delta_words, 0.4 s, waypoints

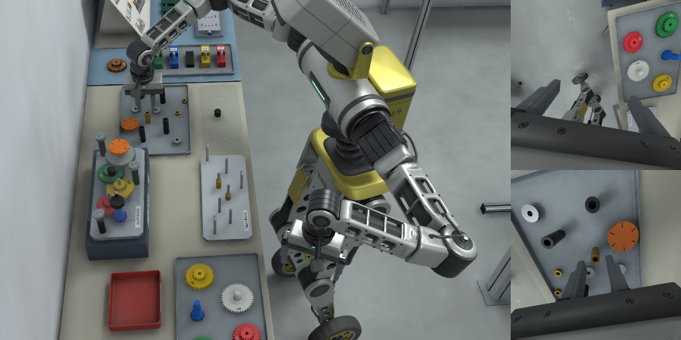R -271 1343 1397, 0 100 0, -99 0 -10, 32. L 179 1169 734, 0 100 0, -95 0 33, 110. Base. Camera 2261, 4 76 65, 100 -5 0

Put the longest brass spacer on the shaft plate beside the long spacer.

R down 27 near 1 tipaway 0 L right 0 B500500500
